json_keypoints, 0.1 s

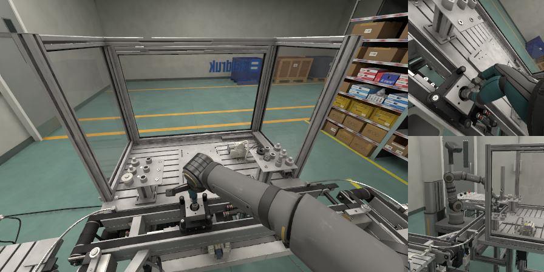R 362 125 105, -19 0 -98, 98 0 -19, 7, tips 12 27 104, 20 45 105, 6 48 106. Base. Camera 28 145 571, 84 -13 -53, -16 -99 0
{"arm": {"points": [385.3, 124.6, 223.1, 348.8, 124.9, 108.0, 375.4, 124.8, 102.7], "thumb": [12.5, 27.0, 104.2], "index": [20.1, 45.2, 105.1], "middle": [6.0, 48.2, 105.9]}, "base": [0.0, 0.0, 0.000]}

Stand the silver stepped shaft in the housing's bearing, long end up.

{"arm": {"points": [387.6, 124.6, 219.9, 354.6, 125.0, 104.1, 374.2, 125.0, 100.2], "thumb": [12.1, 32.4, 102.7], "index": [19.3, 43.9, 104.1], "middle": [5.6, 44.1, 104.0]}}
